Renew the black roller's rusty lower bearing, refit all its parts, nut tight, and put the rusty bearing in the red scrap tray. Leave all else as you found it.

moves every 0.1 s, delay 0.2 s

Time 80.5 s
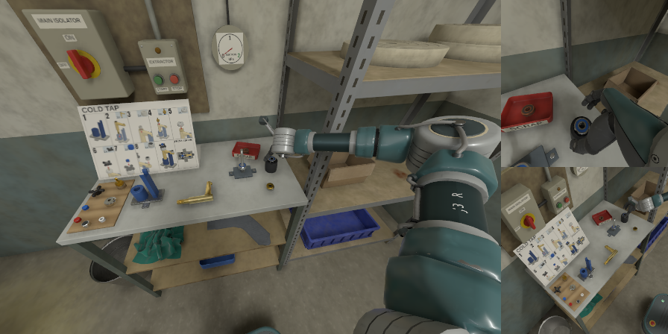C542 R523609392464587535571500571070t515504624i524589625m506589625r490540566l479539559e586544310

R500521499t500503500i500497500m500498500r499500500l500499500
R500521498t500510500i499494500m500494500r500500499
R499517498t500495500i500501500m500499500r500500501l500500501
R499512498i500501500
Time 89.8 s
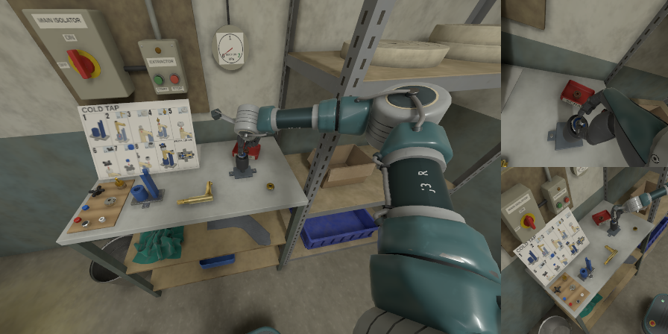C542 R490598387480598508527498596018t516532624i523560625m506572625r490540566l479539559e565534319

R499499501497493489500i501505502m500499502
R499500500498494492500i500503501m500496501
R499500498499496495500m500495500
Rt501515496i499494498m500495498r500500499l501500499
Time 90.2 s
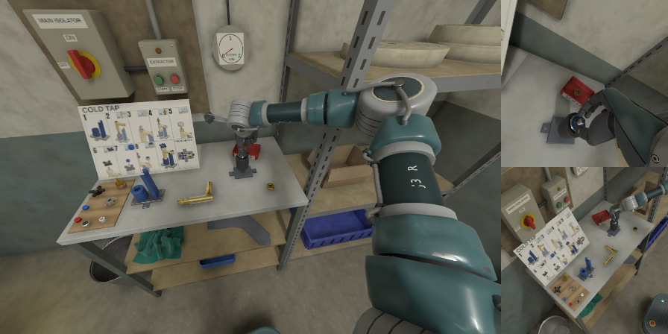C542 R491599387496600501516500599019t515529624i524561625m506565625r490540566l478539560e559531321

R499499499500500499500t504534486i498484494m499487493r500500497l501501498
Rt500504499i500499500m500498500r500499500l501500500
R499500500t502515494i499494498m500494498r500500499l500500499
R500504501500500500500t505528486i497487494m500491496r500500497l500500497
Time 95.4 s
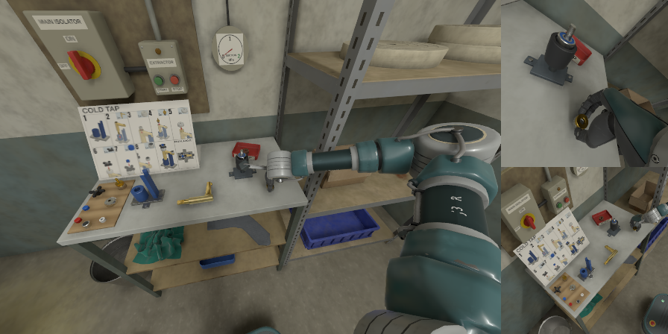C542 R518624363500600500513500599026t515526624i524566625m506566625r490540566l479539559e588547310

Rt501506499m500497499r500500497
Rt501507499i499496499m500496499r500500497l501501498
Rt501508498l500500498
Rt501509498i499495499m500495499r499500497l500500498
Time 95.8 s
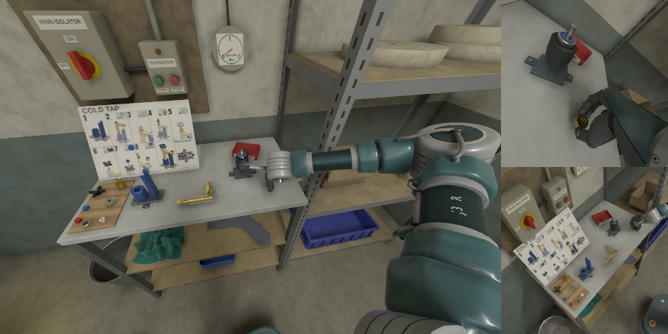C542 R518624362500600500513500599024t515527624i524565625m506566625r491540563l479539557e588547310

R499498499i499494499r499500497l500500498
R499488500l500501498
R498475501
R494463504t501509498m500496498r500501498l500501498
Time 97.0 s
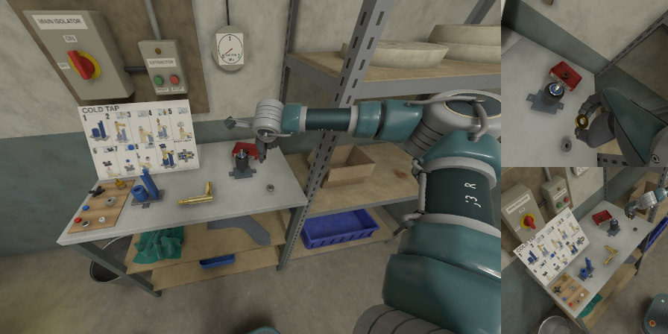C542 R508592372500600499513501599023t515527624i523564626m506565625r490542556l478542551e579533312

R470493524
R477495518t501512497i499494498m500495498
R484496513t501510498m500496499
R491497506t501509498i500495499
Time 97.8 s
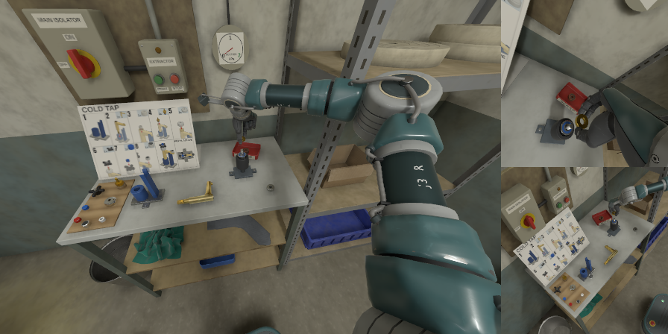C542 R490585387500600499513501599023t515527624i524564626m506565625r490543556l478542551e559530320

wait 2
R499508498
R500517497
R500522498
R500519498
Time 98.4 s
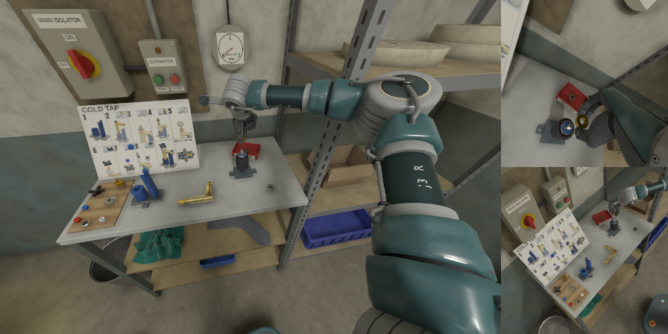C542 R490586387500600500513500599023t515527624i524564626m506565625r490543556l478542551e559530320

R500515498
R499510498
R499507499
R499506499
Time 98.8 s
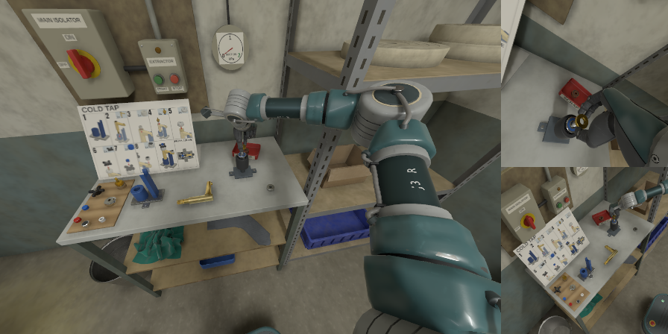C542 R491594387500600500513500599023t515527624i524564626m506565625r490543556l478542551e559534321

hold
hold
hold
R500504499
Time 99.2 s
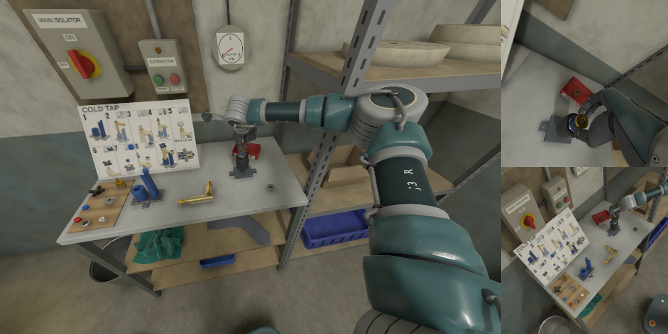C542 R491597387500600500513500599023t515527624i524564626m506565625r490543556l478542551e559535322

R500508499
R500511499
R500509499
R500506498
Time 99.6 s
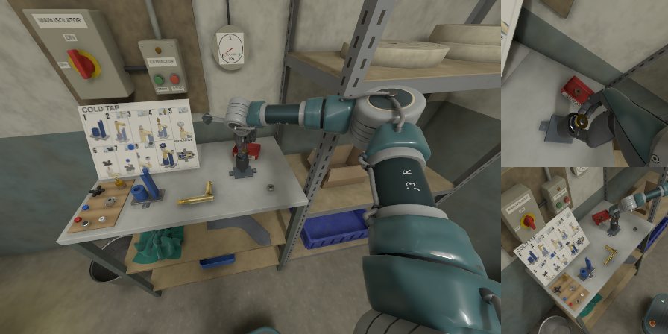C542 R491599387500600500513500599023t516527624i524564626m506565625r490543556l478542551e559536322

hold
hold
Rt500508498m500498499
R499501499t500503500i500499500m500499500
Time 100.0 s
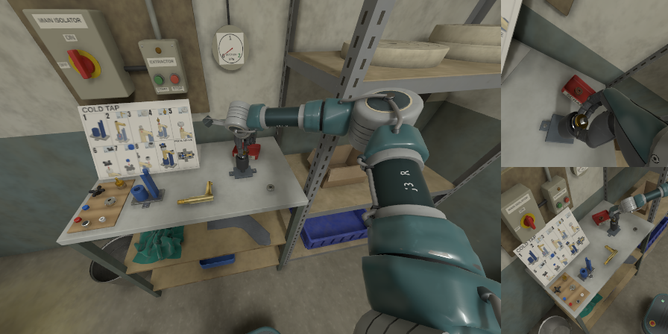C542 R491601387500600500513500599023t516526624i524564626m506564625r490543556l478542551e559537323

Rt500499500i500501500m500501500
Rt500499500i500502500
Rt500499500i500502500m500503501
Rt500498500i500503500m500504501
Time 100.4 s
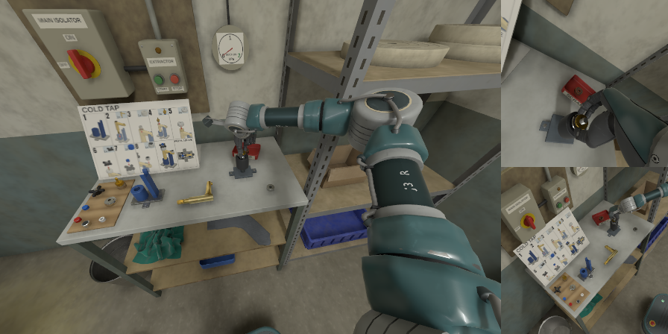C542 R490601387500600500513500599025t516524625i524564626m506564624r490543556l478542551e559537323

Rt500495500i500507500m500508501r500499501l500499501
R500494498t500492500i500511500m500514501r500497503
R500481499t500495500i499508500r500498506l501498505
R505470494m500505501l501499503
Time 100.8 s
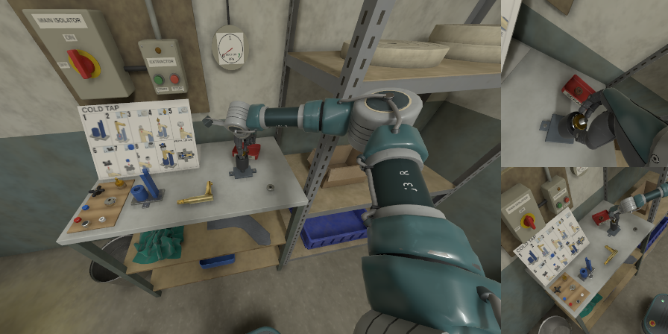C542 R491601387500600500513500599034t516521625i524570626m506570625r490542557l478541551e559537323

R514468486m500500501r500500503l501499506e517484490
R525477478m500498500r500500502
R533492471t499500500r500500502l500499504
R537509468r500500502
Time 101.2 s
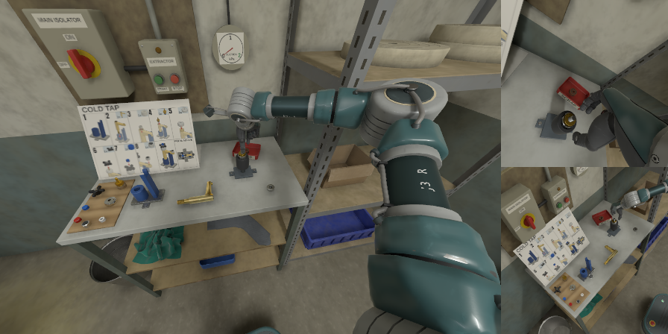C542 R495590383500600500513500599045t516517625i523576626m506577626r490540562l479540557e563533320

R535520469r500500502
R529530473r500500502
R522538479
R517541483
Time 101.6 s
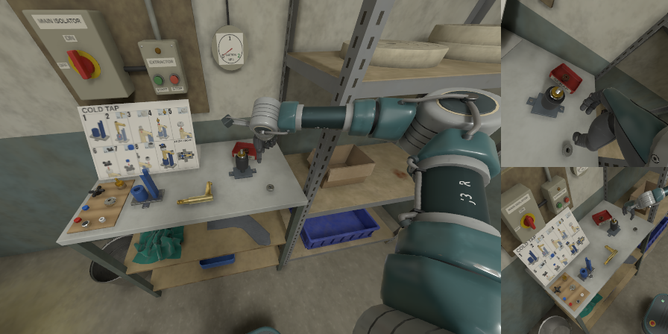C542 R509595371500600500513500599044t515517625i523576626m506576625r490540565l478539560e579534313

R514538486
R512531489e510511495
R509523491
R505514494
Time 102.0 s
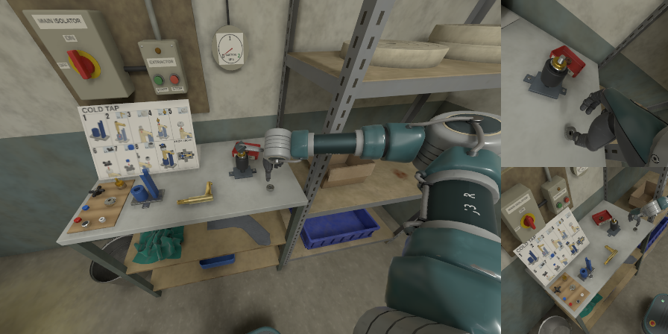C542 R516611365500600500513500599044t515517625i523576626m506576625r490540566l478539560e587542309

hold
hold
R499499499
hold
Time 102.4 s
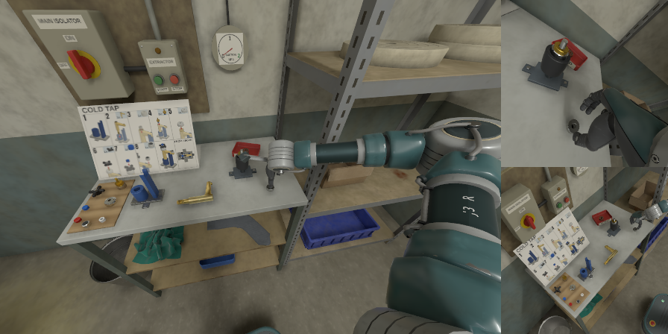C542 R518617363500600500513500599044t515517625i523576626m506576625r490540566l478539560e589544308

hold
R499511497t500504499i500497499m500498499
R499521496t501518497i499491498m500492498r500501498l501501498
R499524496t501505500i500497500m500498500r500501500l501500500
R499519498t501516497i500492499m500492499r500500498l500500499
R500511499t500492501i501503501m500502501r500500501l500500501
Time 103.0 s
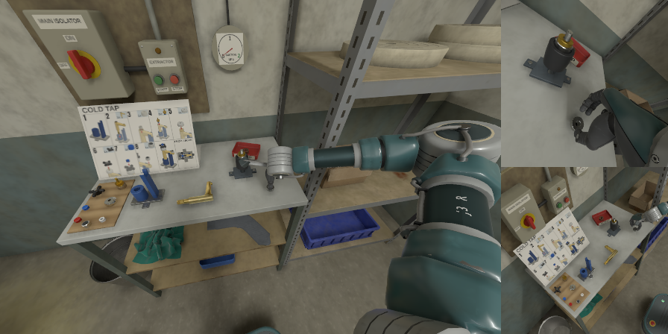C542 R518622362500600500513500599029t515527623i523571624m506571624r490541565l479539559e588546309

Rt499491501
R500501499t499489502i500505501m500503501
Rt500496501i500502500
Rt500504500i500496500m500498500
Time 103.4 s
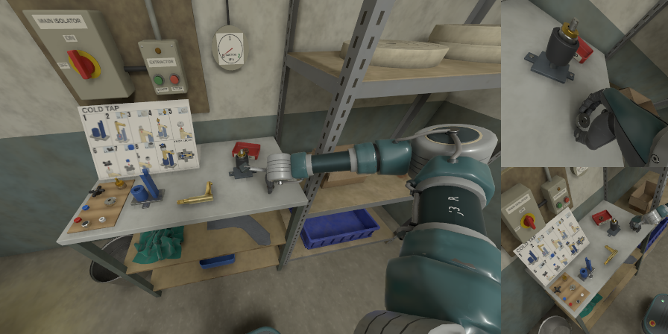C542 R518627362500600500513500599036t515521624i524572625m506573625r490541566l479539559e587548310

Rt500508500i500494500m500495500
hold
Rt500506500i500494500m500495500
Rt500506500i500494500m500495500
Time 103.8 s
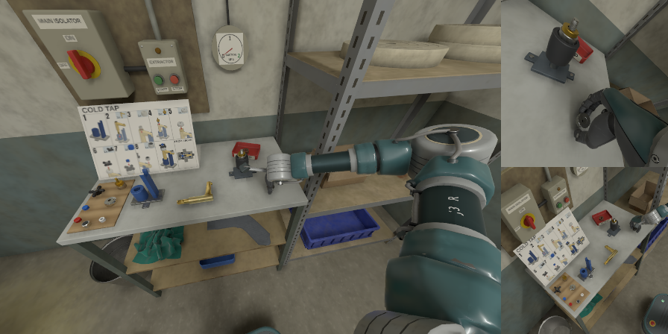C542 R518627362500600500513500599030t515524625i524569626m506570625r490541566l479539560e587548310

Rt500502500i500498500m500499500
Rt501510497i499496498m500496498r500500499l500500499
Rt502519494i499492497m500492497r500500497l500500497
Rt503525491i498489496m500489495
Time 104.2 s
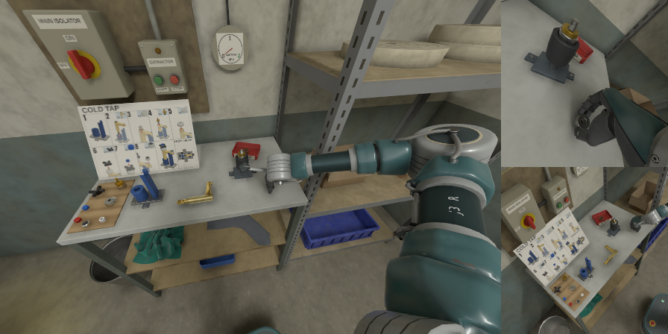C542 R518626362500600500513500599026t515526625i524566626m506568626r490541566l479539560e587548310

Rr500500497l501501497
Rt502522493i498488497m500488496r500500497l501501498
Rm500488496l501501498
Rr500500497l500500498
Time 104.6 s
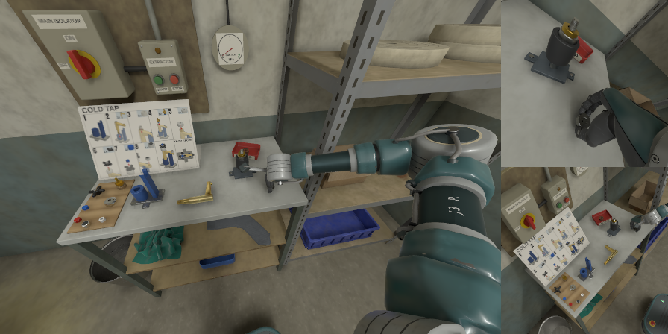C542 R518627362500600500513500599023t516529624i524566625m506568625r490541562l479540556e587548310

R499497499
R499486499r500501497l500500498
R498473500
R494462504e501485497
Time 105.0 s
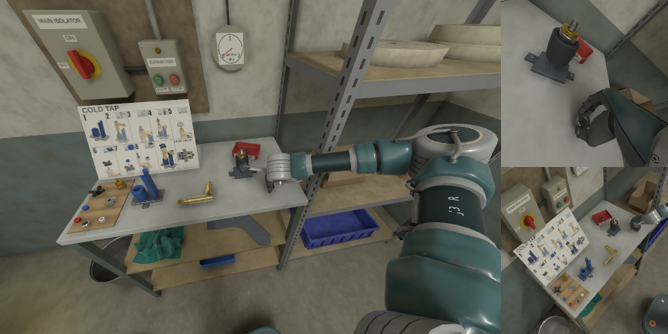C542 R518626362500600500513500599023t515529624i524565626m506568625r490541559l479540554e587548310

R489455508r499501498l500501498e495480500
R485450511e491478502
R483449513e487479504
R481451515
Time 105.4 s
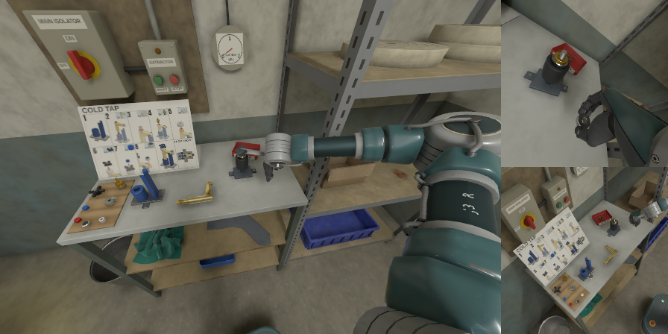C542 R515610365500600500513500599023t515529624i524565626m506568625r490542556l479541551e587542309

R477455518
R471465523
R465476528
R464486528
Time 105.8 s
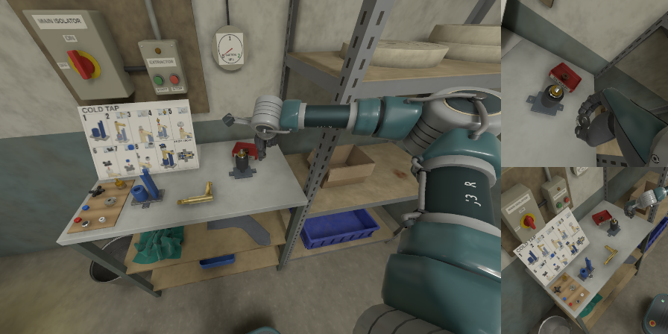C542 R507590372500600499513501599023t515529624i524565626m506568625r490542556l478541551e580533312

R468491526
R476495519
R483496513
R490497506
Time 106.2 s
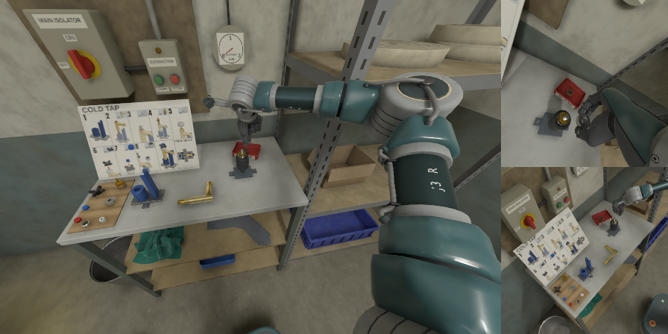C542 R494585384500600499513501599023t515529624i524565626m506568625r490542556l478541551e565530318

hold
hold
R500499499
hold
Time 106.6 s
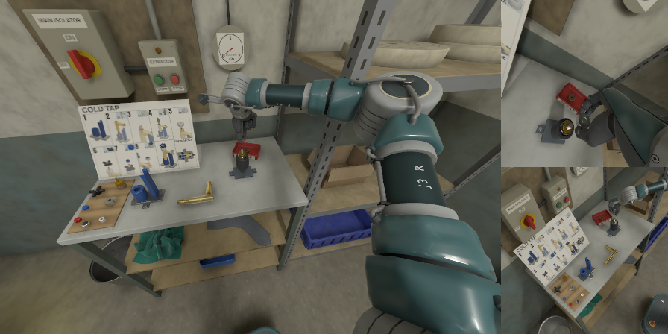C542 R490584387500600499513501599023t515529624i524565626m506568625r490542556l478541551e559530320

hold
hold
R499508497
R498517496e499505502
R498521497e499506502
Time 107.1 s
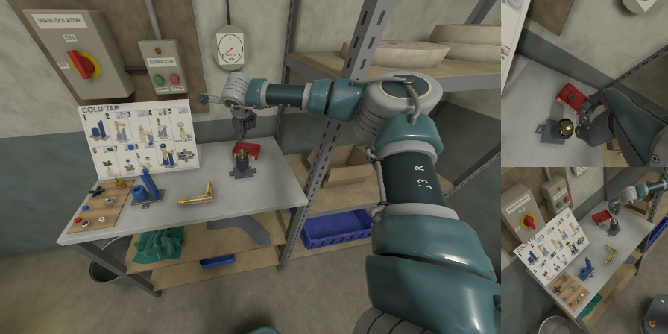C542 R490584387500600500513500599023t515529624i524565626m506568625r490542556l478541551e559530320

R498518498
R500514498
R500509498
R500506499
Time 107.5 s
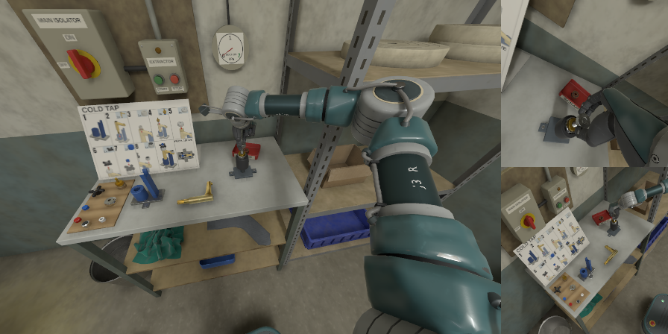C542 R490592386500600500513500599023t515529624i524565626m506568625r490542556l478541551e559532321

R499506499
R499506499t500522493r500501500
R499507499500502500500
R500504499500510500500
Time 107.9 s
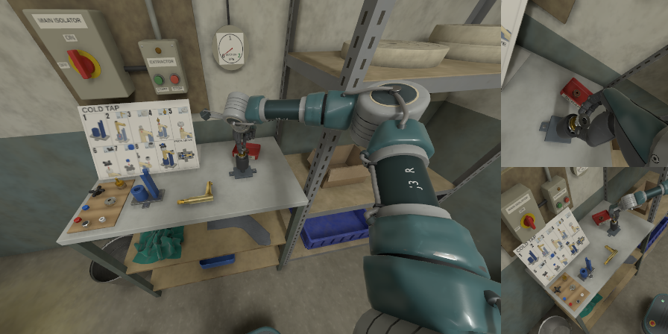C542 R490595387500600500513500599023t515528624i524565626m506568625r490542556l478541551e559534322

R500501499500518500500
R500501499500523499500
R500501499500523499500
R500501499500515500500t504523493i498490497
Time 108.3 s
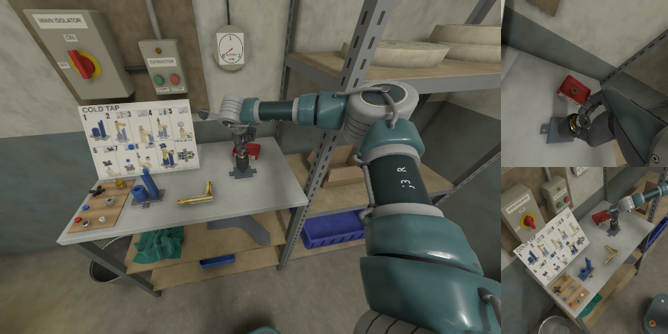C542 R490596387499600500530500595023t513528624i524564625m507568625r490543556l478541551e556534323

R500501498500506500500
R500501498
hold
Rt502517495i499492498m499491497
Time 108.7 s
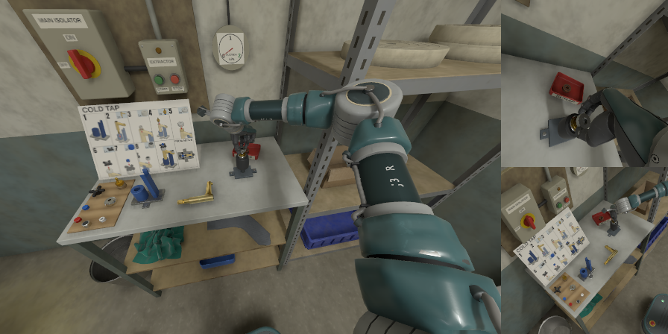C542 R490597387500600500546500589023t514528624i524564625m507568625r490543556l478541551e550534324

R502503499t501506499i500497499m500497499
R503505500t500499500i500501500m500501500
R503505500t500499500i500502500
R503504501t500499500i499502500m500502500
R503500502t500499500i500503500m500503500
